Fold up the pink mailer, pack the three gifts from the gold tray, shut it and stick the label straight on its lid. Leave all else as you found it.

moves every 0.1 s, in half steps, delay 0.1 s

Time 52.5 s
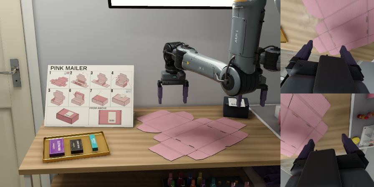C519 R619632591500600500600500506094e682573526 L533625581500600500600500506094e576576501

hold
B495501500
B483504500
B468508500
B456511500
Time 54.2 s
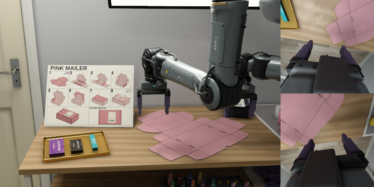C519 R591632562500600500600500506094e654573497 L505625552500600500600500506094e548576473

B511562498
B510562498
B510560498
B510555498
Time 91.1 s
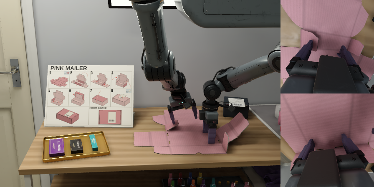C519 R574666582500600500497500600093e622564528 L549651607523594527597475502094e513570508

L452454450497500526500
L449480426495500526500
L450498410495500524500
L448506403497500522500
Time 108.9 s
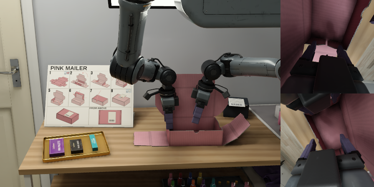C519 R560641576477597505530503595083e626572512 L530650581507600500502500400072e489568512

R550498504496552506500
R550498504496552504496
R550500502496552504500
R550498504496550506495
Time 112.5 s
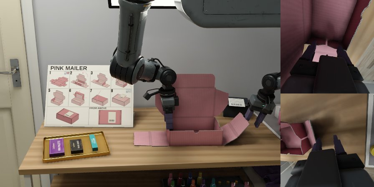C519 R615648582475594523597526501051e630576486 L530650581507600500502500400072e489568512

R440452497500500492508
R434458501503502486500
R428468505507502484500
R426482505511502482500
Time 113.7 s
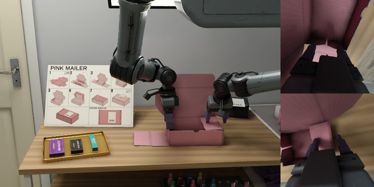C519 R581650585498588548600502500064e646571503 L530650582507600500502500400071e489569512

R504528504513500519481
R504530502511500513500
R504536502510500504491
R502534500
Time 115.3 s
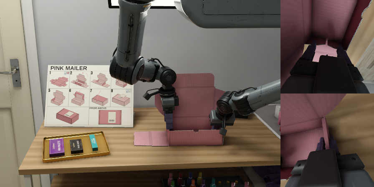C519 R583660587498582558600501501020e644572503 L530650581507600501501500400071e489569512

R508502498500500498490
hold
hold
R506500498498502496492
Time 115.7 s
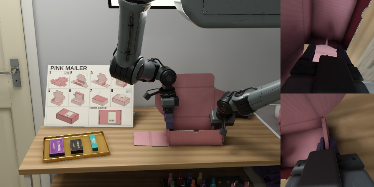C519 R584660587498582558600502501016e644572503 L530650581507600501501500400071e489569512

R504500498498500496492
R502500498500500498493
R502500500500500500493
R500500498500500500493
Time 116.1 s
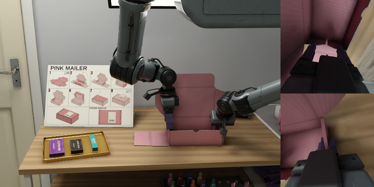C519 R584660587499582557600500501013e644572503 L530650581507600501501500400071e489569512

R500498498500500500493
R500498498
hold
hold
R500510500500500502507
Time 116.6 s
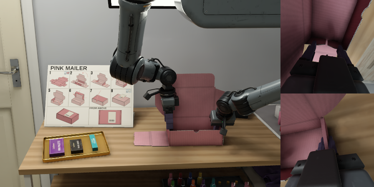C519 R584660587500582557600499501013e643572503 L530650581507600501501500400071e489569512

R500518500
R500522498500500500500
R500532494
R500536494500500500507
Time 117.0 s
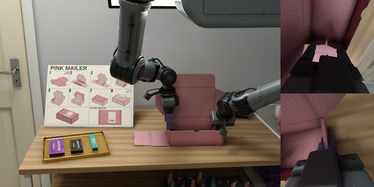C519 R584662587499582557600500501015e642572503 L530650581507600501502500400071e489569512

R500534492
R500532492
R500534492
R500534492
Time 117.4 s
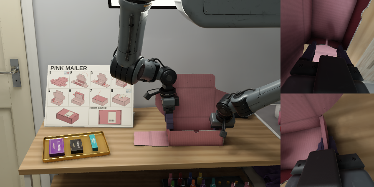C519 R584663587499583556600500501014e641572503 L530650582507600501502500400071e489569512

R500534492
hold
hold
R500534494
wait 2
R500522498 L496490490498496500503
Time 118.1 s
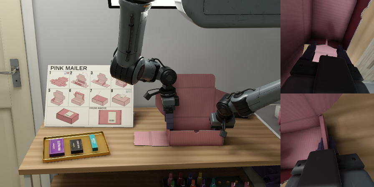C519 R584664587499583555600500501014e641572503 L530650582507600500502500400071e489569512

R500512502506498498500 L494470490498490502511
R500508504 L484464497500476504500
R500508504508498500500e500496508 L474472503500460506520
L470484499500450506500
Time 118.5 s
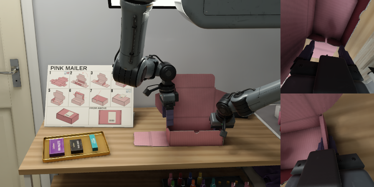C519 R584664587499583555600500502014e642572504 L527644580504600500520500402092e492571508

L470494501500446506500
L468502500502444502500
L468506500506446496500
L466510498508446494500
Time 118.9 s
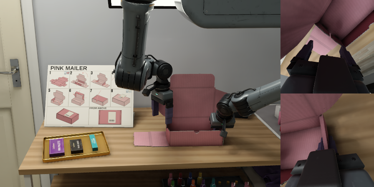C519 R584664587499583555600500502014e642572504 L521644580503600504558501419092e492573501

L466510500510446492500
L468510502510446492500
L466510502510446492500
L466510502510446490500
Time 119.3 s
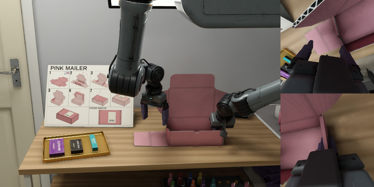C519 R584664587499583555600500502014e642572504 L512646581505599514589502455092e487574492

L468512501510448490500
L468512501512448493500
L468514501510450494500
L472524499508460494500
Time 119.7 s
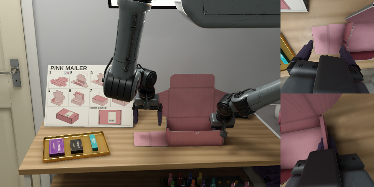C519 R584664587499583555600500502014e642572504 L506649581504597524600498492092e485574484

L478536501506472496500
L484546499504484498500
L490548502
L496544500
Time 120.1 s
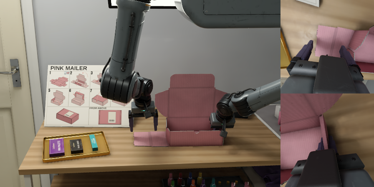C519 R584664587499583556600500502014e642572504 L503658581503596526600496502092e483574484

L502536500
L506528500
L504522500
L506516498
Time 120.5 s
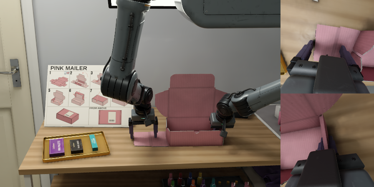C519 R584664587499583556600500502014e642572504 L503665581503596526600497502092e484574487

L508508500
L510502500
L512502501
L512500501
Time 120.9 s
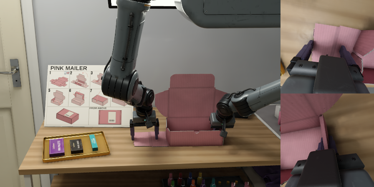C519 R584664587499583556600500502014e642572504 L504665581502596526600497502092e485574487

L514496501
L514486501
L516474499
L518468499
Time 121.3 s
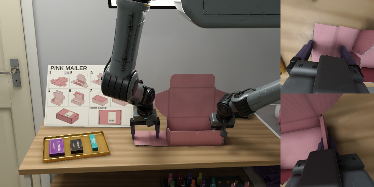C519 R584663587499583556600500502014e642572504 L505662581501596526600498502093e484574486

L522468499
L528468499
L534468500
L540470498
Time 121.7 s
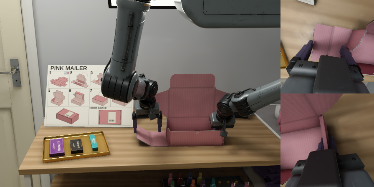C519 R584663587499583556600500502014e642572504 L508655581501597526600498502093e485574484

L538476500500500494500
L502486500499500482500
L460496498499502472500
L444514495502500466500
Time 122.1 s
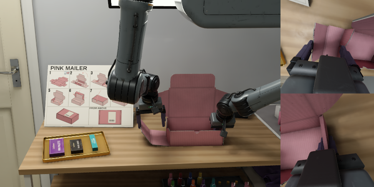C519 R584663587499583556600500502014e642572504 L508651581512596526599487502092e490575482

L450528498502500464500
L472534499500500464500
L492530500499500468500
L516518499501500476500
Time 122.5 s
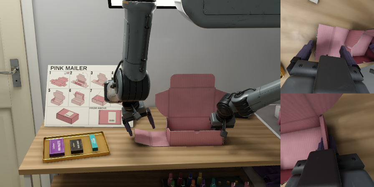C519 R584663587499583556600500502014e642572504 L502658581537589526592461502092e493575489

L528504501501500484500
L532494501
L530488499
L536482498
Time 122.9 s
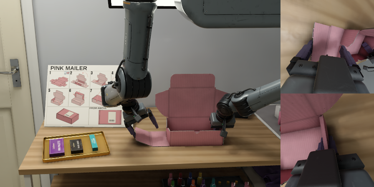C519 R584663587499583556600500502014e642572504 L508657581543586527589455502092e495575490

L532472500500500502500
L532466500500500506500
L532458499500502508500
L536450500500502508500
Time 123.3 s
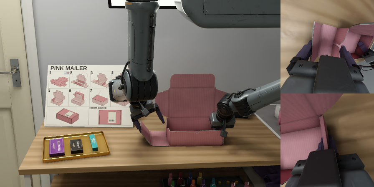C519 R584663587499583556600500502014e642572504 L515648581538589527592460502092e500576486

L542444500500500508500
L552442500
L562444501
L570454501500500502500
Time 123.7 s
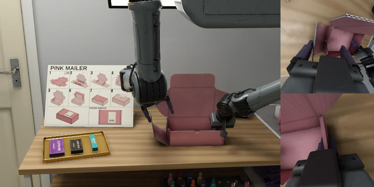C519 R584663587499583556600500502014e642572504 L525637581535590526593463502092e507576483

L572466501500500504500
L572484501
L560492501502500502500
L508482500
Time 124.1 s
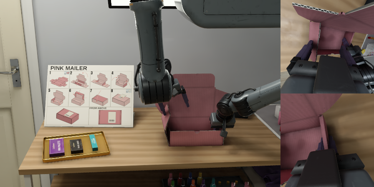C519 R584663587499583556600500502014e642572504 L541632582533591527594465502092e509576482

L454466500500500502489
L424468498
L414480498500500502468
L408498498500500506500
